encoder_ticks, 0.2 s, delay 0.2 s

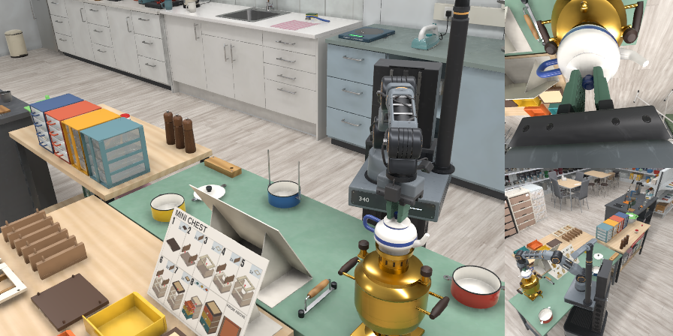R joints -15 39 57 0 84 -151, 607 142 1133, 0 -1 -100, 25 97 -1, 16. Torso joints 539. Base. Camera 1701 334 1816, -79 -42 -45, -44 89 -6
1881,2497,2694,2043,3000,335,16,539,0,0,2048

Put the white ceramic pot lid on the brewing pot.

1881,2499,2694,2043,2999,334,32,539,0,0,2048
